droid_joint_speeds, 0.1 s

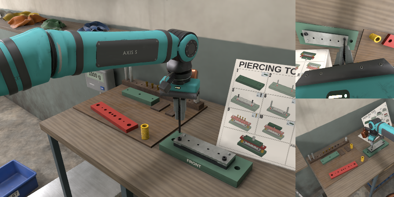R joints 26 -1 101 0 80 -28, 592 -256 136, 0 0 -100, -4 100 0, 5. Base. Camera -111 -486 572, 81 39 -45, 40 -91 -6

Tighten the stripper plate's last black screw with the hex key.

[-0.02, 0.00, 0.08, 0.00, -0.08, 0.01, 1.00, 0.000, 0.000, 0.00]
